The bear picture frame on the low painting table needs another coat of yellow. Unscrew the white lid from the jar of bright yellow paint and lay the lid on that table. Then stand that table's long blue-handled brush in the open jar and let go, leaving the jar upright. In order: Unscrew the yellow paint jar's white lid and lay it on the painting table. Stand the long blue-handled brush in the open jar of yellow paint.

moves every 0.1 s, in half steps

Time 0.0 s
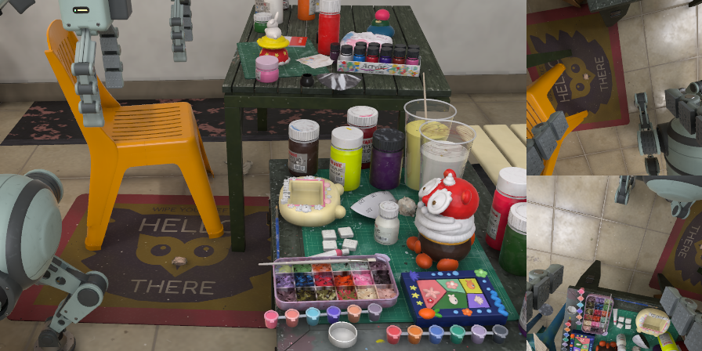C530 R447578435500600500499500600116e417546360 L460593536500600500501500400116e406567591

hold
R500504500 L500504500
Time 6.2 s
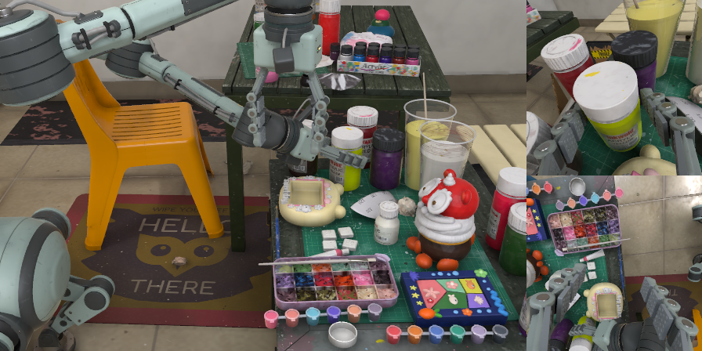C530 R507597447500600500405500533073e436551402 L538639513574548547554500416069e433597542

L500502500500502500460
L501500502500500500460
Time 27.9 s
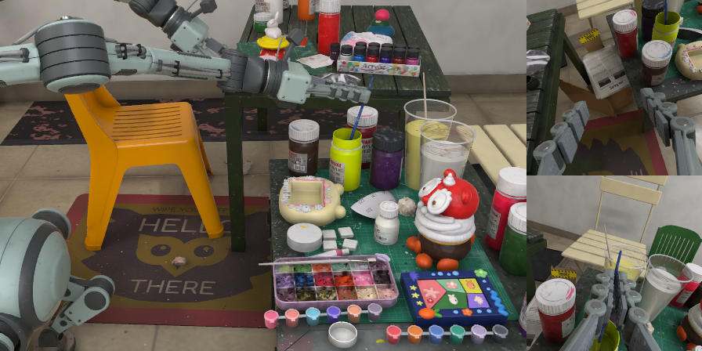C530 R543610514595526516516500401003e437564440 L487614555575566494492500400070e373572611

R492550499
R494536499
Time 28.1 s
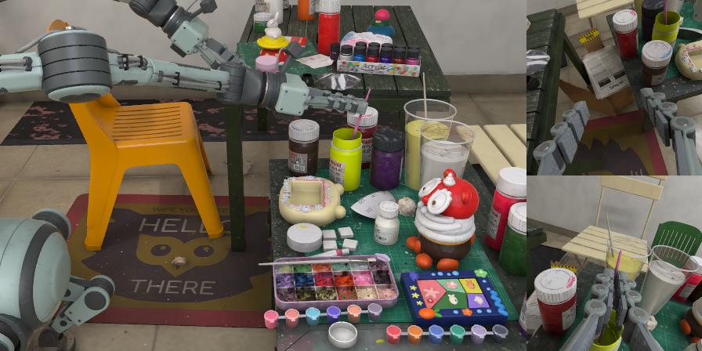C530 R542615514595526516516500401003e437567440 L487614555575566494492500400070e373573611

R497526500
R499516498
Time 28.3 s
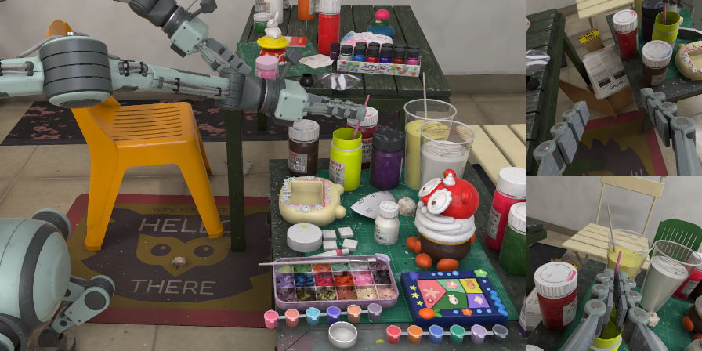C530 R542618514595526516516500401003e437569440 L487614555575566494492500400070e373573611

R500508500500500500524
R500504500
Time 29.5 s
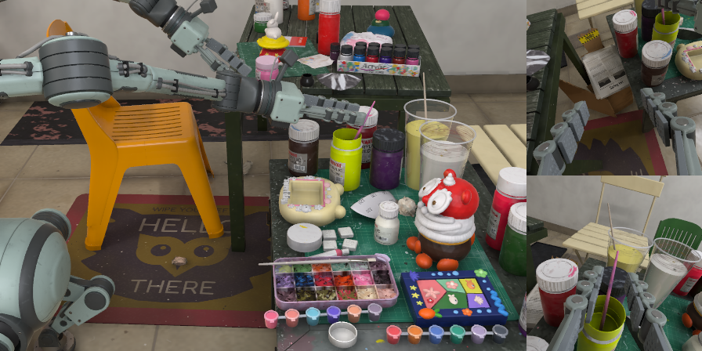C530 R539617513595526516516500401032e437569439 L487614555575565494492500400070e373573611

R457482494500500500537
R446474490e506458469
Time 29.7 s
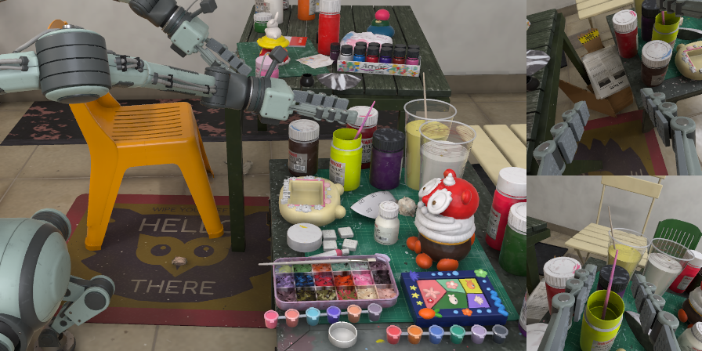C530 R534615513595526516516500401055e438565436 L487614555575565494492500400070e373573611

R438464491500500500540e502448465
R434454489500500500530e501446466
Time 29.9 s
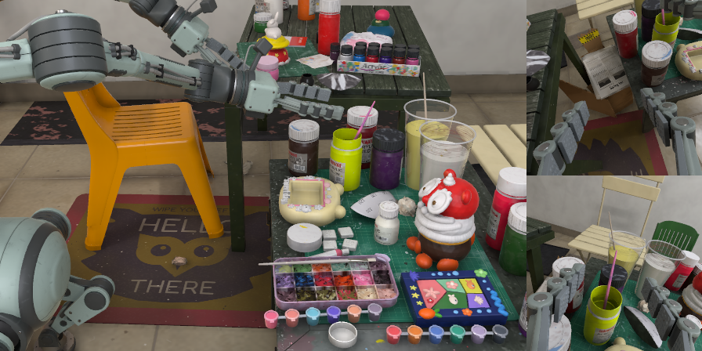C530 R527610511595526516517500401083e438560432 L487614555575565494492500400070e373572611

R436452488500500500534e497446468
R443452490
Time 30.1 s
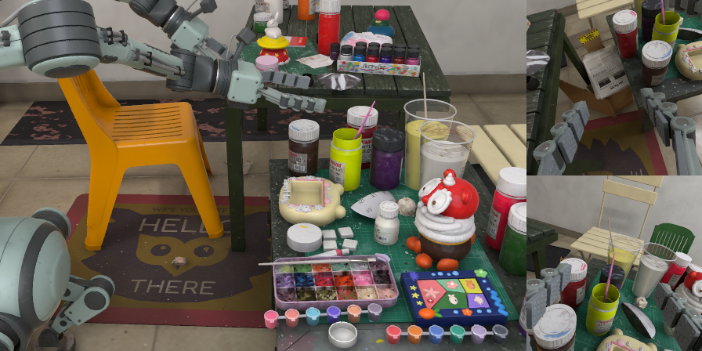C530 R520605510595525516517500401109e438553428 L487614555575565494492500400070e373572611

R452460492500502500513
R468472495
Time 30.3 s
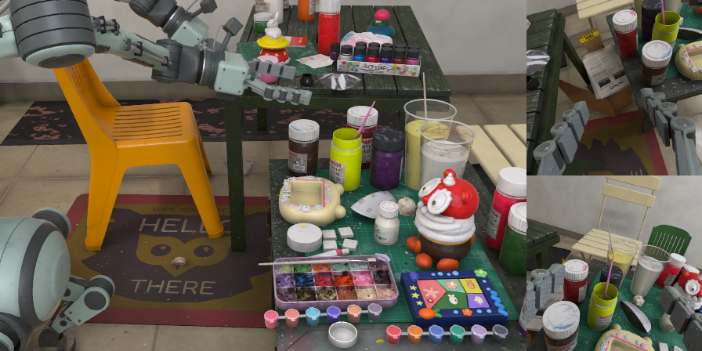C530 R515601509595525516517500401116e438549425 L487614555575565494492500400070e373572611

R482482497
R493490498
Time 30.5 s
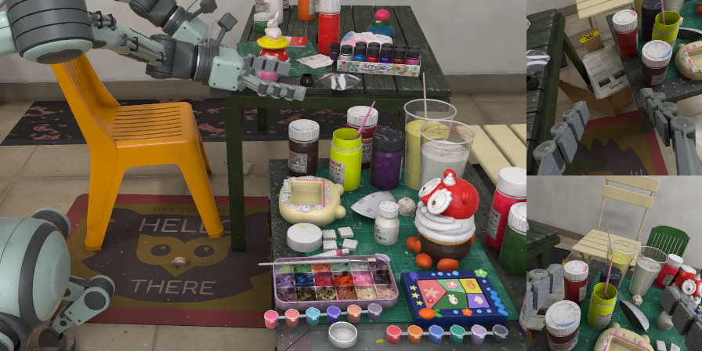C530 R513599509595525516516500401116e437548424 L487614555575565494492500400070e373572611

R497498500
hold
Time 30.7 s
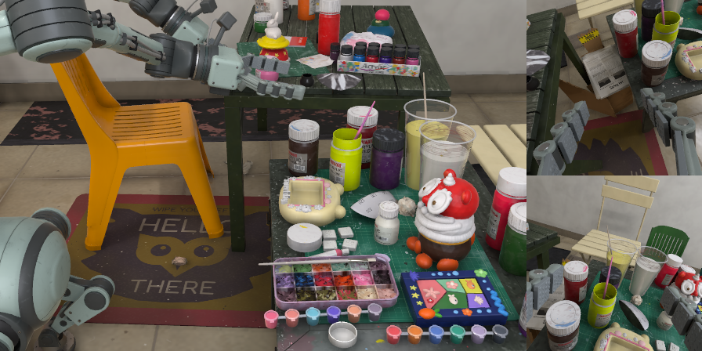C530 R513599509595525516516500401116e437547424 L487614555575566494492500400070e373572611

hold
hold
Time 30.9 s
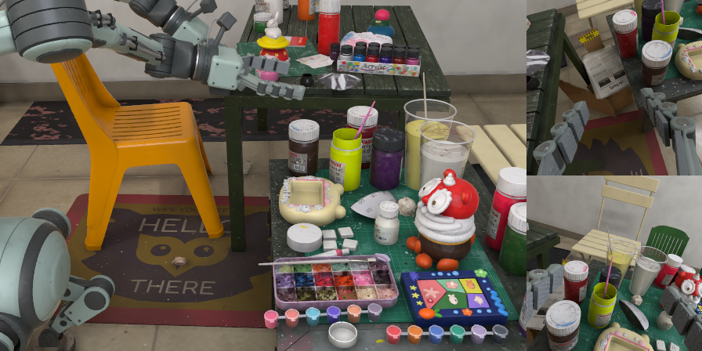C530 R513599509595525516516500401116e437548424 L487614555575566494492500400070e373572611

hold
hold
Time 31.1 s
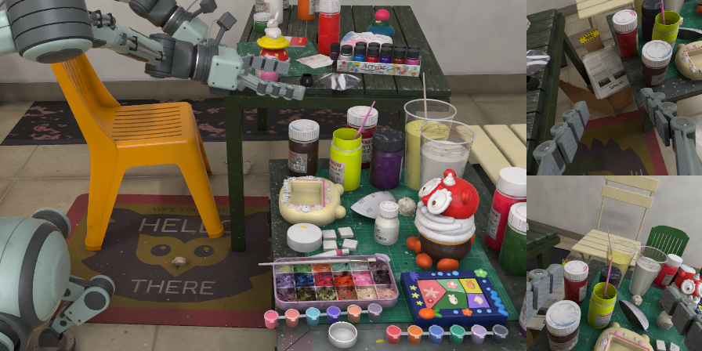C530 R513599509595525516516500401116e437548424 L487614555575565494492500400070e373572611

hold
hold
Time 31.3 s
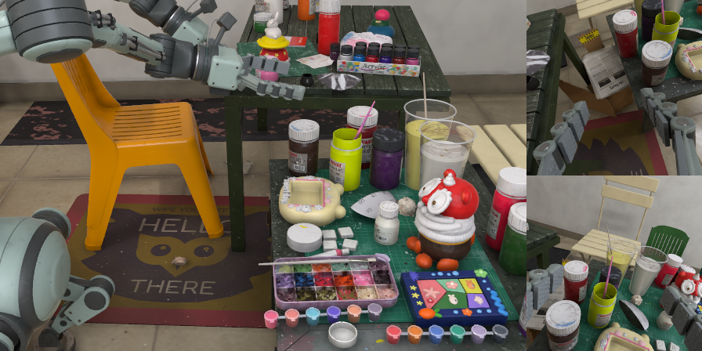C530 R513599509595525516516500401116e437548424 L487614555575565494492500400070e373572611

hold
hold
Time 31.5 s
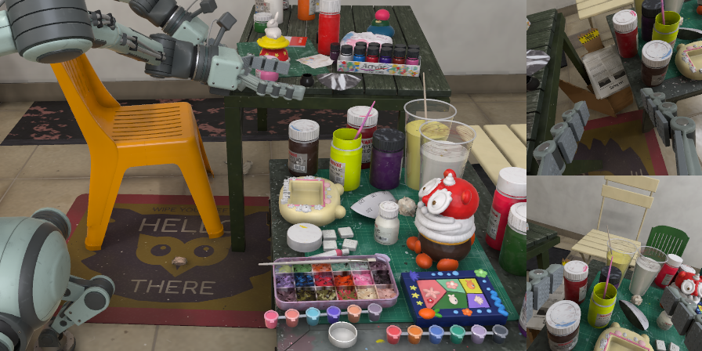C530 R513599509595525516516500401116e437548424 L487614555575565494492500400070e373572611

hold
hold
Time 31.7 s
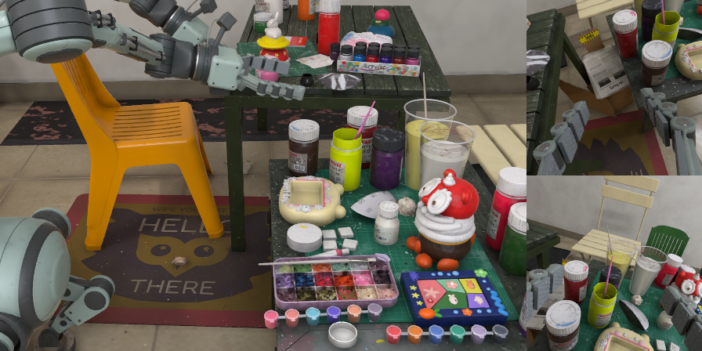C530 R513599509595525516516500401116e437548424 L487614555575565494492500400070e373572611

hold
hold
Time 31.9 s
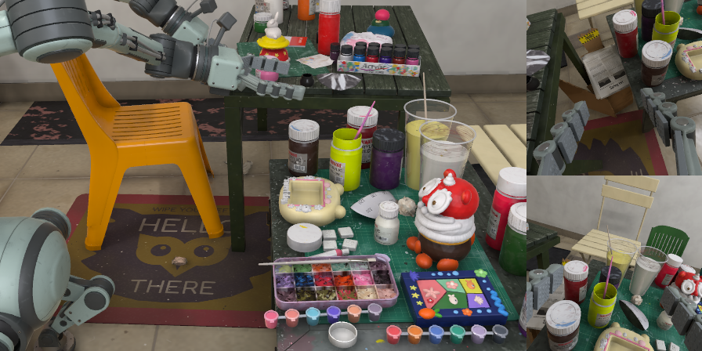C530 R513599509595525516516500401116e437548424 L487614555575565494492500400070e373572611

done
